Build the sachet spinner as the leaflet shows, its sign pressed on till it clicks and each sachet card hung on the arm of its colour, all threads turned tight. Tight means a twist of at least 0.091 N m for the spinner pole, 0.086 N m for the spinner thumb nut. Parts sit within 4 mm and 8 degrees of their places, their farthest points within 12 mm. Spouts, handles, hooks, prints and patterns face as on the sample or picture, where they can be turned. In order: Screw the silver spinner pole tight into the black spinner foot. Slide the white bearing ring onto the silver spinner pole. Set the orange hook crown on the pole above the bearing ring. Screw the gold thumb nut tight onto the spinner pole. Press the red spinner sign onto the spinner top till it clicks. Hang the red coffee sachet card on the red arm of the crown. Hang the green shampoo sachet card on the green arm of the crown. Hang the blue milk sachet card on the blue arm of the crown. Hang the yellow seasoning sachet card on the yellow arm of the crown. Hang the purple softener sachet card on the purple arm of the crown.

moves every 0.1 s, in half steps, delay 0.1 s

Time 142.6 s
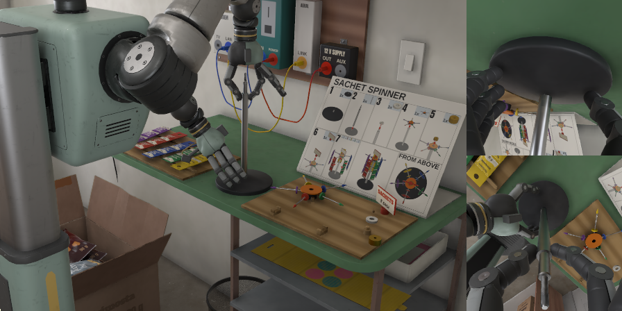C522 R508608623500600500599500490011t500484644i523597633m500514645r477597634e508506549 L503662624561579493498510599095t500558645i523445646m500445647r477445647e399576665

R501500497500610500500t500511496i500493505m500484494r500494505
R501500497500612500500t500510496i500493504m500486494r500493505
R501498497500612500500t500509497i500493504m500487495
R501500497501610502500t500508497i500493504
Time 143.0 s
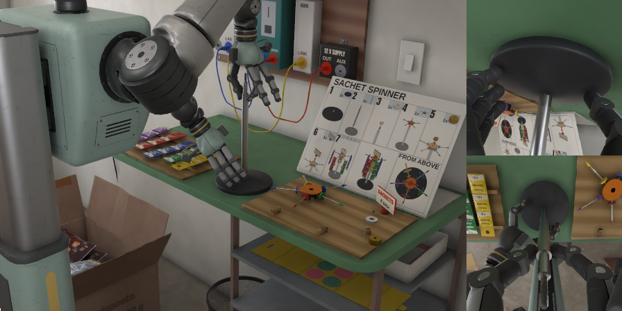C522 R508608623500600500559500419012t500484644i523589639m500514645r477590639e514512549 L503662624561579493498510599095t500557645i523445646m500445647r477445647e399576665

R501500497501612502500i500494504m500488496r500498501
R501500497500610500500t500508497i500494503m500489496r500498501e516522507
R499500498500610500500t500507497i500494503m500490496r500497502
R499500498501612502500i500494503m500491497r500496502e513520506
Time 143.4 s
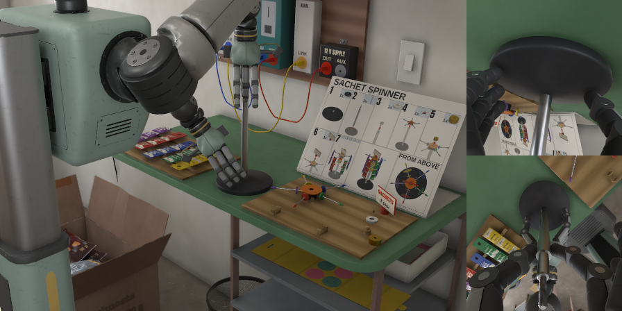C522 R508608623500600500479500402012t500484645i523582643m500514646r477587641e519517550 L503662624561579493498510599095t500557645i523445646m500445647r477445647e399576665

R501500497501612502500e507512503
R499500498500612500500r500498501e498502504
R499500498500610500500r500498501e498502504
R499500498501612502500e499502503
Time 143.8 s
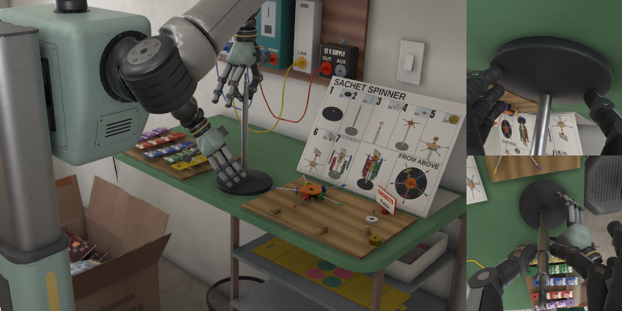C522 R508608623500600500413500451012t500483645i523578645m500513646r477584643e519518551 L503662624561579493498510599095t500558645i523445646m500445647r477445647e399576665

R501500497501612502500e496496500 Lt500499500
R502500499500612500500m500492497r500498501e498502504
R500500500500612500500e498504504
R500500500501612502500e499502503
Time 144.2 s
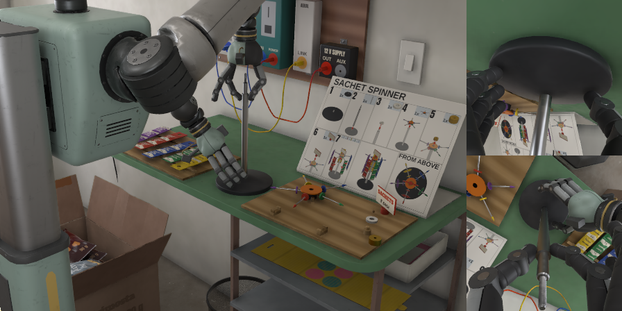C522 R508608623500600500406500534012t500483645i523578645m500513646r477582644e519518551 L503662624561579493498510599095t500557645i523445646m500445647r477445647e399576665

R501500497500610500500e501504502
R502500499502612499500e499502503
R502500499502612499500e501504502
R501500497501612502500e501502502
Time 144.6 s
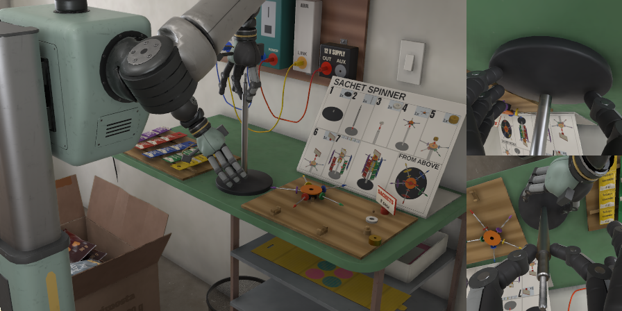C522 R508608623501600500463500593012t500483644i523578645m500513646r477581644e519518551 L503662624561579493499510599095t500557645i523445646m500445647r477445647e399576665

R501500497501610502500e498498501
R501500497501610502500e499502503
R501500497500608500500m500490496r500499500
R502500499500588500500
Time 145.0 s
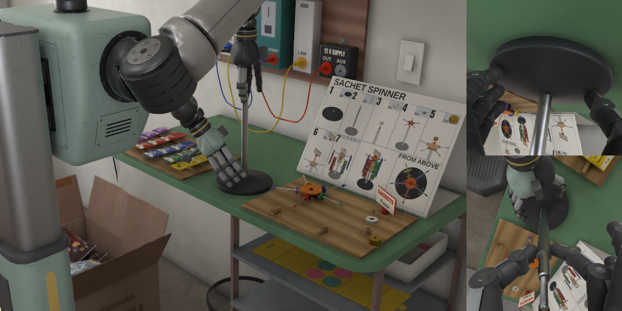C522 R508608623500600500544500590012t500484644i523578645m500514646r477581644e520519551 L503662624561579493499510599095t500557645i523445646m500445647r477445647e399576665

R502500499501562502500m500489496r500498500
R501500497501534502500t500508497r500497501
R501500497m500488496
hold
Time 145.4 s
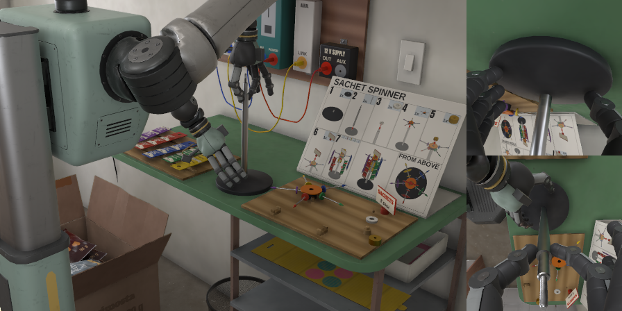C522 R509608623500600500568500573012t500484644i523578645m500514646r477578645e522522551 L503662624561579493499510599095t500557645i523445646m500445647r477445647e399576665

hold
R501500497500496500500t500504499m500494498
R501500497500488500500t500501500m500500499r500501500e492492502
R499500498500472500500t500499500m500501500
